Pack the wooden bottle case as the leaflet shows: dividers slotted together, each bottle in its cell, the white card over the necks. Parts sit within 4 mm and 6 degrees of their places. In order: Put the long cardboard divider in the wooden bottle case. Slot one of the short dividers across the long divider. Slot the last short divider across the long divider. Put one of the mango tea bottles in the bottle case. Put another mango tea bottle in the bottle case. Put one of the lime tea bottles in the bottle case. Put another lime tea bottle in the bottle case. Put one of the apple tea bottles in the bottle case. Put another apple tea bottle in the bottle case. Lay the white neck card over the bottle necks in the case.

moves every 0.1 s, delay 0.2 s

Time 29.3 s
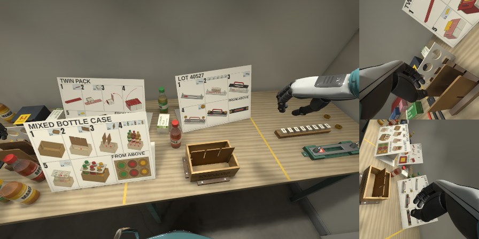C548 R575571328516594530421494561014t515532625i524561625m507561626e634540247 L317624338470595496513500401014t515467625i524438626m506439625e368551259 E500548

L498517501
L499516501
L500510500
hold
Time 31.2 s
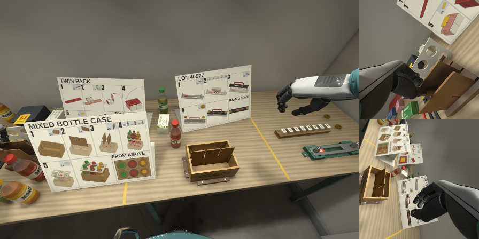C548 R575571328516594530421494561014t515532625i524561625m507561626e634540247 L316631338470595496514500401000t515461625i524449626m506447624e370555263 E500548

L501463499
L503455497
L504450496
L504446496
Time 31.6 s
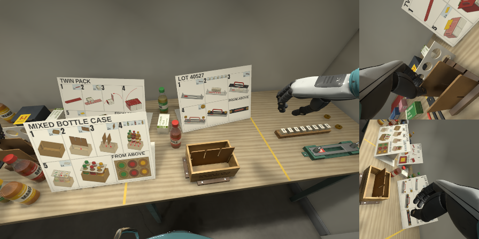C548 R575571328516594530421494561014t515532625i524561625m507561626e634540247 L317623338469595496513500401000t515461625i524449626m507447625e368551259 E500548

L505444496t503487496i500501499m499504498
L505444496
L506444496
L506444496
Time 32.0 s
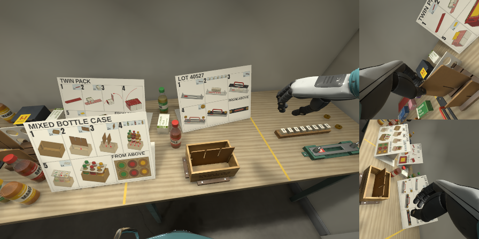C548 R575571328516594530421494561014t515532625i524561625m507561626e634540247 L318601336469595496513501401000t514462625i524450625m507446625e365543250 E500548

L507445496500501500500
L509446496
L518451497500503500500
L532459498500506500500
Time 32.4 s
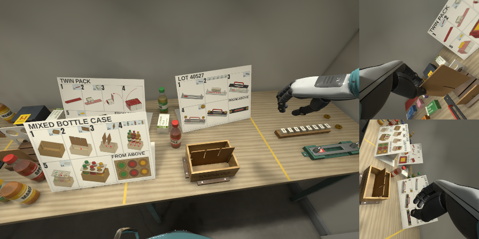C548 R575571328516594530421494561014t515532625i524561625m507561626e634540247 L321578335469595497513501401000t514462625i524450626m506446625e364539247 E500548

L544473499500509500500
L552487499499510500500
L555496500499511500500
L557500501500512499500
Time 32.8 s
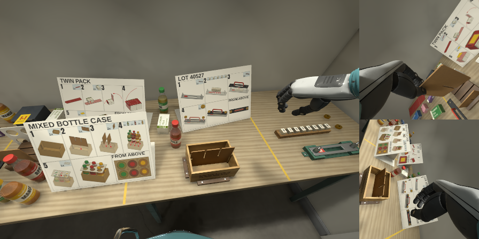C548 R575571328516594530421494561014t515532625i524561625m507561626e634540247 L333561334469595499505501400000t514461625i524450626m506446625e364537244 E500548

L557501502500512499500t504487495i499501499
L557501501500512499500
L557501501499512499500
L557501501499512499500
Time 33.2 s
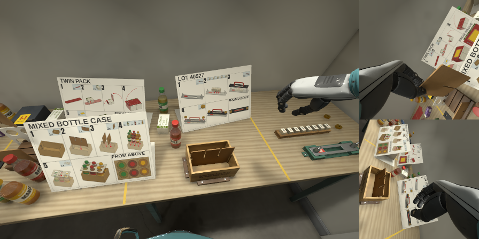C548 R575571328516594530421494561014t515532625i524561625m507561626e634540247 L356559334469595504489501401000t514461625i524450626m506446625e364538241 E500548

L557501502500512500500
L556501501500512500500
Re500501500 L556500501500512499500e502496516
L556500501500512499500e504495519
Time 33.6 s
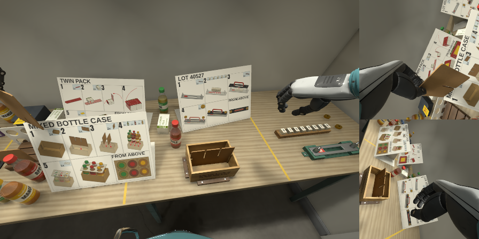C548 R575571328516594530421494561014t515532625i524561625m507561626e634540247 L379560335470595509472500404000t515461625i523450626m506446625e364537244 E500548

Re500502500 L556499501500512499500e505493522
L556501501499512500500
L556500501500511500500
L556500501500511499500
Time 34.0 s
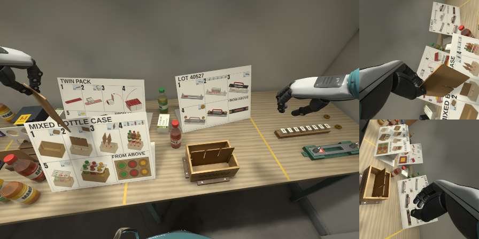C548 R575572328516594530421494561014t515532625i524561625m507561626e634541247 L403560335472595514456500410000t515461625i523450626m506446625e365536252 E500548

L556500501500512499500
L556500501500512500500e516492534
Re501498500 L556500501500512500500e519490535
L556499501500512499500i500501499m500505498e523491536
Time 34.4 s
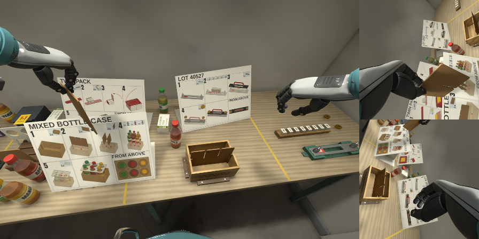C548 R575572328516594530421494561014t515532625i524561625m507561626e634541248 L426560336475595518442500418000t515461625i523450626m506446625e370534265 E500548

L556500501500512499500e526492536
Re501499500 L555502501500512500500
L555502502500512500500
L556505501500512499500
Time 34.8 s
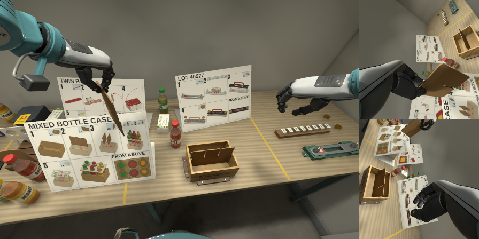C548 R575571328516594530421494561014t515532625i524561625m507561626e634541248 L450560336478595522429500429000t515462625i523450626m506447625e379530280 E500548

L555510501500511499500
L554512501500511500500
L553516502500511500500
L552519501500511499500
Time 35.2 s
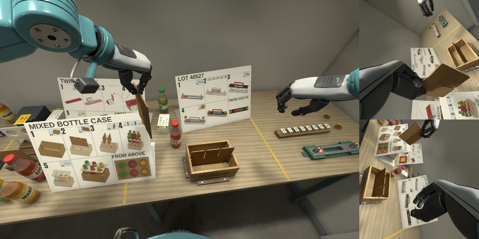C548 R575572328516594530421494561014t515532625i524561625m507561626e634540247 L476563337482595526417500444000t515462625i524450626m506447625e396529297 E500548

L551522501500511499500
L550523501501511499500e539511518
Re501500500 L550525501501511500500e539510516
L550524501500511500500e541511513
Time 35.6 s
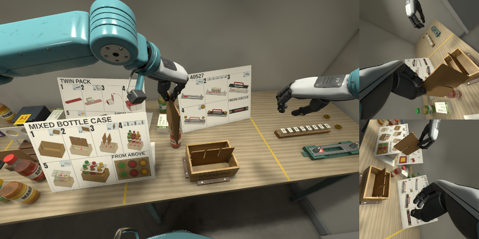C548 R575572328516594530421494561014t515532625i524561625m507561626e634541247 L495570338486595527410500456000t515462625i524450626m506447625e408532304 E500548

L550523501500511500500e541512510
L550524501500510499500
L550525501500510499500
L550525502500511499500
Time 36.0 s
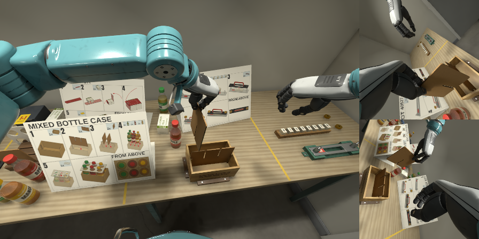C548 R575571328516594530421494561014t515532625i524561625m507561626e634540247 L516579338490595529405499470000t515462625i524450626m506447625e426536310 E500548

L542525502501509499500
L528526501501506500500
L513520500t504486496i500500499m499505497
L504510500
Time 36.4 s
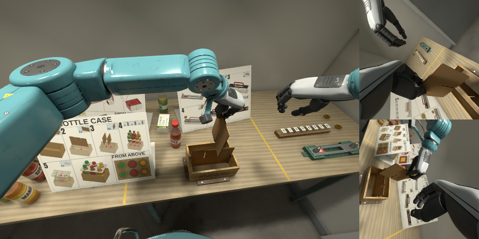C548 R575572328516594530421494561014t515532625i524561625m507561626e634540247 L536590339495595530401500484000t515462625i524450626m506447625e443543311 E500548

L500503500500500499500
hold
hold
hold
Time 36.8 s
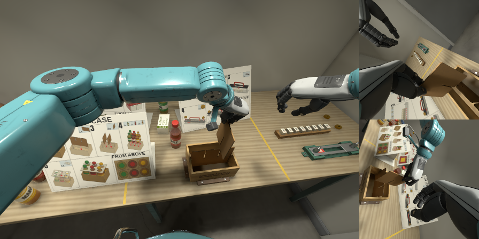C548 R575572328516594530421494561014t515532625i524561625m507561626e634540247 L540596339496595531401500486000t515461625i524449626m506447624e447547310 E500548

hold
L500499501
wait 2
L499500500
hold
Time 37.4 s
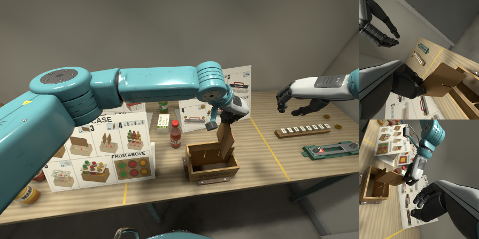C548 R575572328516594530421494561014t515532625i524561625m507561626e634540247 L540595339496595530401500486000t515461625i524449626m506447624e447547310 E500548

hold
L500504499499497499500
L500507499498495498500
L500511499498495498500
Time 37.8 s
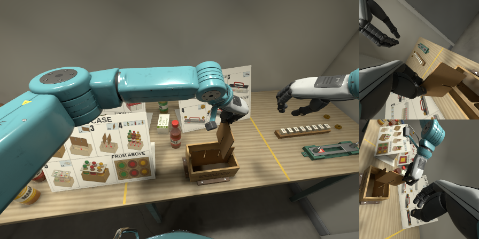C548 R575572328516594530421494561014t515532625i524561625m507561626e634540247 L539595339496595530401500486000t515461625i524449626m506447624e447547310 E500548

L500514499499496498500e499506500
L500520499
L500524500
L500525500
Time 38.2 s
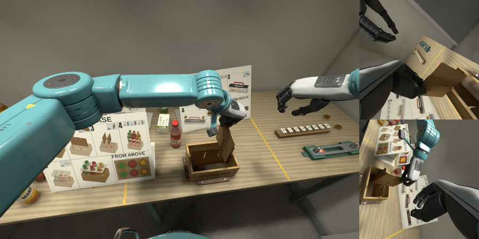C548 R575571328516594530421494561014t515532625i524561625m507561626e634540247 L539600339497596528402503479000t515461625i524449626m506447624e446549310 E500548

L501523500
L500519500
L500515500
L500509500
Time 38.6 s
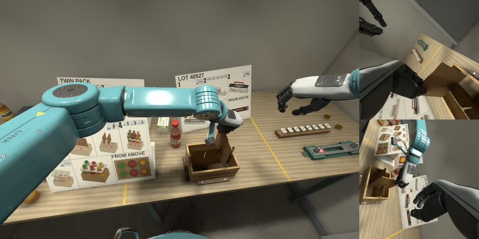C548 R575571328516594530421494561014t515532625i524561625m507561626e634540247 L540611339497596528402503479000t515461625i524449626m506447624e447555309 E500548

hold
Lt502486495i499502499
hold
hold
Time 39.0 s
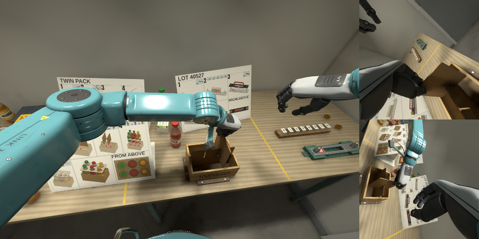C548 R575571328516594530421494561014t515532625i524561625m507561626e634540247 L540613339497596528402503479000t515461625i524449626m506447624e447557309 E500548

L499504501
L499508501
L500512501
L500514500
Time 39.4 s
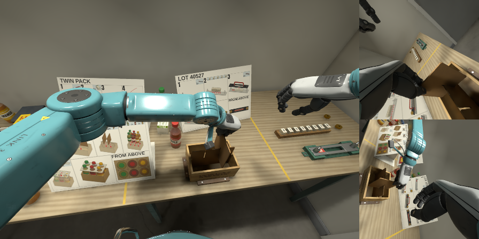C548 R575571328516594530421494561014t515532625i524561625m507561626e634540247 L539615339497596528402503479000t515461625i523449626m506447624e447558309 E500548

L500520499
L500525500
L500526500
L500523500e503520493
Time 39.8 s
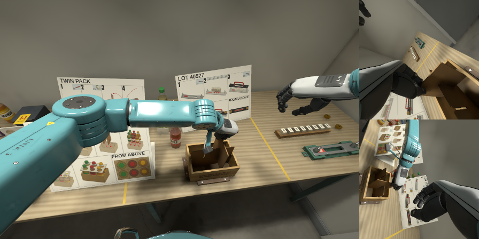C548 R575571328516594530421494561014t515532625i524561625m507561626e634540247 L539623339497596528402503479000t515461625i523449626m506447624e448562307 E500548

L500518500e502520492
L500513500e502516493
L500507500
hold
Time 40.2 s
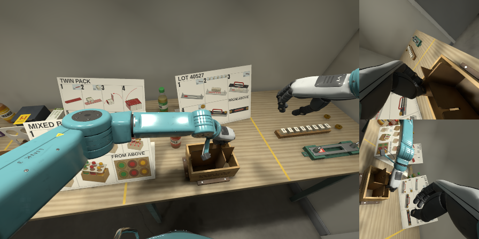C548 R575571328516594530421494561014t515532625i524561625m507561626e634540247 L539631339497596528402503479000t515461625i523449626m506447624e449570304 E500548

L500501500
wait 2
L500500500t502493498i500501500m500502499
Lt501500500i500499500m500501500
L500499500t500501500m500499500
Lt500501500i500498501m500498500
